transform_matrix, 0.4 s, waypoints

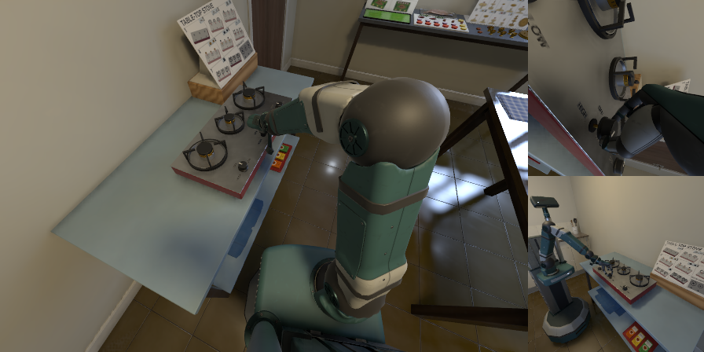R 582 267 120, 59 -23 -77, 36 93 0, 15, tips 16 26 124, 15 68 125, 6 45 62. Base. Camera 9 183 658, 54 8 -84, 14 -99 0
matrix: -0.722 0.361 0.591 0.582 0.281 0.933 -0.227 0.267 -0.633 0.002 -0.774 0.120; gripper: 0.015; thumb: 0.016 0.026 0.124; index: 0.015 0.068 0.125; middle: 0.006 0.045 0.062
base: 0.000 0.000 0.000

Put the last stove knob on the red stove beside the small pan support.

matrix: -0.726 0.352 0.591 0.584 0.274 0.936 -0.221 0.269 -0.631 0.002 -0.776 0.101; gripper: 0.000; thumb: 0.017 0.035 0.122; index: 0.016 0.059 0.123
